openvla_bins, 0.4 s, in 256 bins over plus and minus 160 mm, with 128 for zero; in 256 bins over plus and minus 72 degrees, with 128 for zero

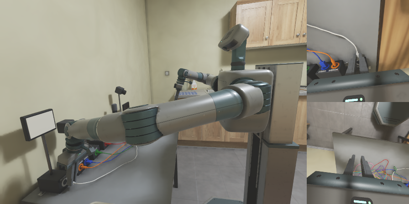R 192 2 1300, -21 94 26, -20 22 -96, 23. L -365 353 662, -22 94 26, -21 21 -95, 10. Base. Camera 1301, -6 -98 -20

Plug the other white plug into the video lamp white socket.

129 128 128 128 128 128 46 108 128 133 128 128 128 1 128 128 128
